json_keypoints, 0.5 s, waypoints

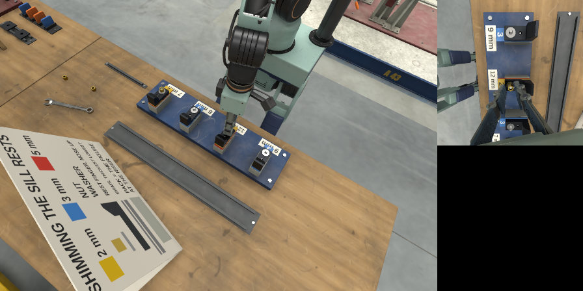R 394 53 102, 0 0 -100, 96 26 0, 22. Base. Camera 752 194 689, -43 -20 -88, -55 83 8
{"arm": {"points": [393.4, 53.1, 222.2, 373.1, 47.2, 102.2, 414.0, 58.3, 102.2]}, "base": [0.0, 0.0, 0.000]}

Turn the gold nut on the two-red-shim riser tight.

{"arm": {"points": [393.4, 52.3, 222.4, 382.3, 34.3, 102.4, 405.0, 70.1, 102.5]}, "base": [-0.3, -0.3, 0.000]}
